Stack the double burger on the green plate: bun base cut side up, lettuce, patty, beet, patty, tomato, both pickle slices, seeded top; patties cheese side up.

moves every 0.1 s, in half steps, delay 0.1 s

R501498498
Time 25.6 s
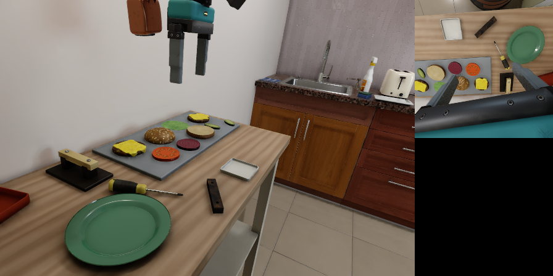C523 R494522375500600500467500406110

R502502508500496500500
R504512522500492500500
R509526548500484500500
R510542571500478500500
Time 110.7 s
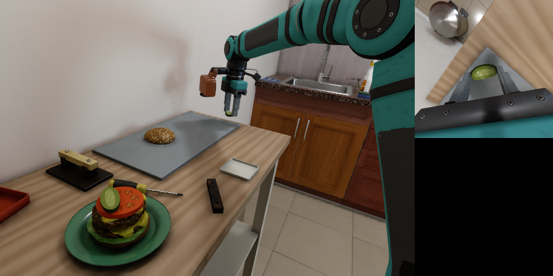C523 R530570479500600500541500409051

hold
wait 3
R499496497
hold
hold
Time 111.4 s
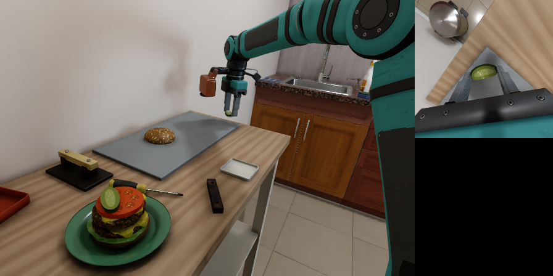C523 R530570479500600500541500409051

hold
R497488485
R491478470
R482472445
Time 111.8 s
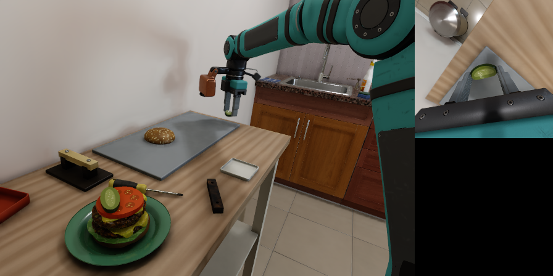C523 R529569477500600500541500409051

R471472421
R462474396
R455478376
R450480363
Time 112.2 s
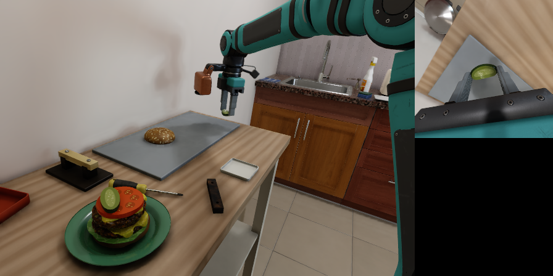C523 R523565463500600500541500409051

R449484357
R447486357
R447486357
R447486357
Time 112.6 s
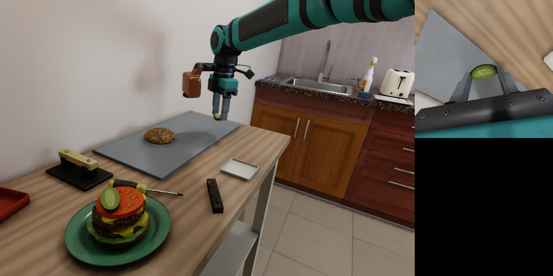C523 R515563441501600500541500409051

R448486355
R448486355499500502500
R448486355
R447486357
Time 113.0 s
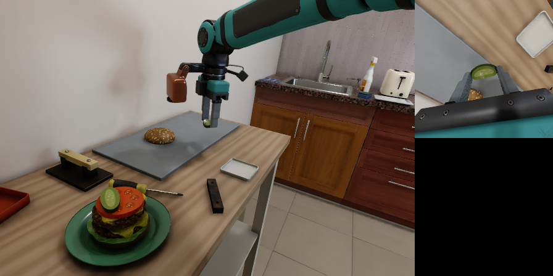C523 R506562418500600500541500409051

R447486357
R447486357
R448486355
R446486354
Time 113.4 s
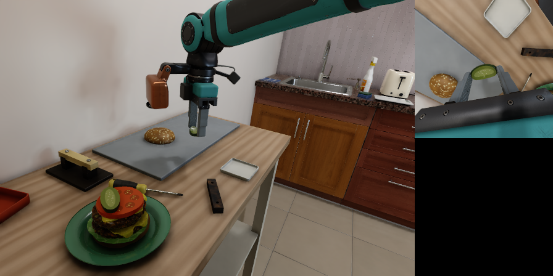C523 R498560395500600500541500409051

R446486354
R445486356
R447486357
R447486357
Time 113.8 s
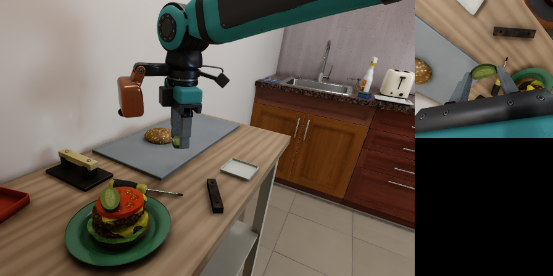C523 R489558372500600501541500409051

R448488359
R450490367
R455494376
R459498390
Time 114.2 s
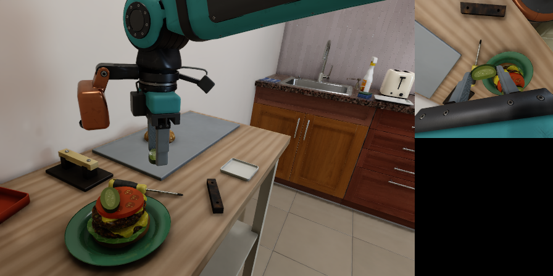C523 R481557351500600501541500409051

R464506406
R471514426
R479520446
R488516467
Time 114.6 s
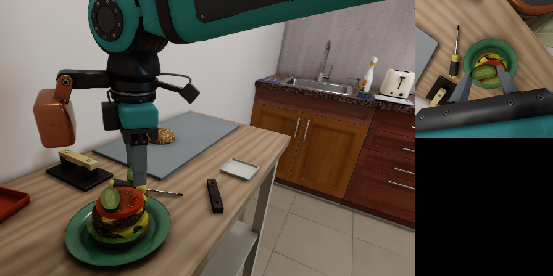C523 R476559338500600500541500409051

hold
R499502493
hold
hold
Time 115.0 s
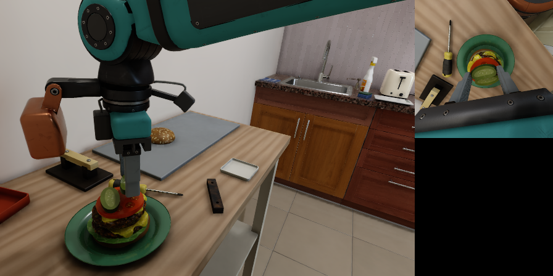C523 R475560336500600500541500409051

hold
hold
hold
R502498501
